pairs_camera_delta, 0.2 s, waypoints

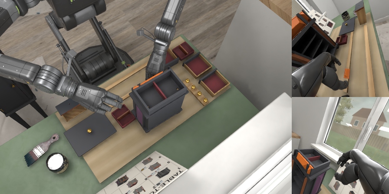R -105 16 875, 60 33 73, 71 20 -67, 26, tips 15 26 124, 24 67 125, 6 67 125, -10 40 66, -22 39 60. L 24 -102 1200, -4 41 91, 32 -86 40, 37, tips 15 -10 125, 15 -81 126, 6 -43 74, -10 -40 66, -21 -39 60. Base. Camera 1887, 1 -43 -90

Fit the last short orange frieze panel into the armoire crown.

R: position x=-1 y=+0 z=+0 grip=-1 thumb thumb_x=+0 thumb_y=+0 thumb_z=+0 index index_x=+0 index_y=+0 index_z=+0 middle middle_x=+0 middle_y=+0 middle_z=+0 ring ring_x=+0 ring_y=+0 ring_z=-1 little little_x=+1 little_y=+0 little_z=+0 | L: position x=-1 y=-1 z=+0 rotation rx=+1.0 ry=-5.6 rz=-10.6 grip=-13 thumb thumb_x=+0 thumb_y=-9 thumb_z=+0 index index_x=+0 index_y=+11 index_z=+0 middle middle_x=+0 middle_y=+0 middle_z=+0 ring ring_x=+0 ring_y=+1 ring_z=+0 little little_x=-1 little_y=+0 little_z=-1 | base forward=+0 left=+0 turn_left=+0.0
